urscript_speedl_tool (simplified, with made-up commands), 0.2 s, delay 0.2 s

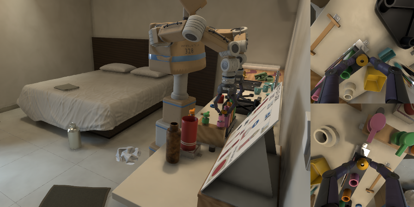R 363 393 1020, 0 100 0, -99 0 15, 36, tips 0 -27 146, 0 26 147. L 493 394 1240, 0 100 0, 94 0 35, 35, tips 0 26 146, 0 -26 147. Base. Camera 544, 0 33 94, 100 -1 0

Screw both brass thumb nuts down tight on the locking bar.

right: speedl(in_tool([0.000, 0.002, -0.002, 0.00, 0.00, -1.04]), a=5)
right: rq_move(237)
right: set_thumb([0.000, 0.023, 0.004])
right: set_index([0.000, 0.000, 0.009])
left: speedl(in_tool([-0.002, -0.001, -0.003, -0.01, 0.00, -1.07]), a=5)
left: rq_move(237)
left: set_thumb([0.000, -0.023, 0.004])
left: set_index([0.000, 0.017, 0.004])
set_base([0.000, 0.000, 0.00])
